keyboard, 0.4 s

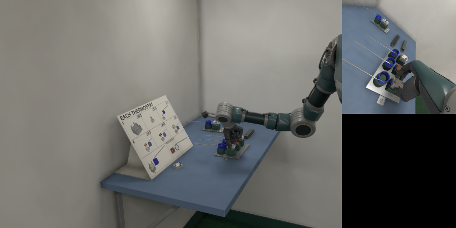R 256 585 1516, 2 100 5, 51 -6 86, 20, tips 12 27 124, 23 62 124, 6 63 124, -10 43 56, -22 41 51. Base. Camera 642, -1 27 96, 100 5 0

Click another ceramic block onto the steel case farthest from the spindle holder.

> a1 r1 z4 thumb -6 -35 13 index 1 13 4 middle 1 17 6
